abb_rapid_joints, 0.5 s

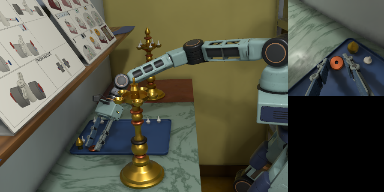R joints 24 94 75 64 -53 40 -51, 711 258 28, 22 66 -72, 95 -31 0, 41. Torso joints 365. Base. Camera 111 1185 630, 34 -87 -36, -94 -34 -7
MoveAbsJ [24.3,94.5,74.9,64.3,-53.4,40.3,-51.4], vmax, fine, tool0;
g_MoveTo 40.6;
Set_torso [364.7];
Set_base [0.0,0.0,0.0];

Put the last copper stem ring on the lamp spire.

MoveAbsJ [36.0,87.5,78.3,76.3,-52.9,44.4,-48.2], vmax, fine, tool0;
g_MoveTo 31.5;
